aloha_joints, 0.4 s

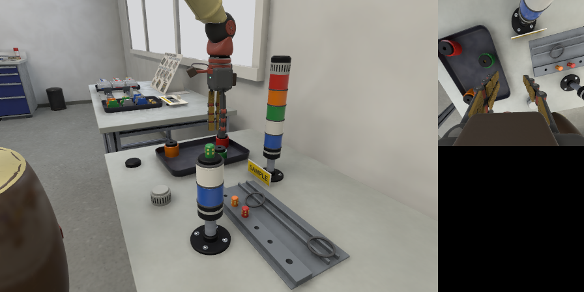R joints 8 26 28 80 0 47 26, 653 -88 162, -2 0 -100, -56 -83 1, 60. Torso joints 212. Camera 93 -549 405, 71 58 -39, 63 -77 1
[0.141, 0.453, 0.493, 1.393, -0.001, 0.818, 0.457, 0.46, 0.212]

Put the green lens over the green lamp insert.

[0.056, 0.664, 0.449, 1.198, 0.008, 0.835, 0.536, 0.46, 0.212]
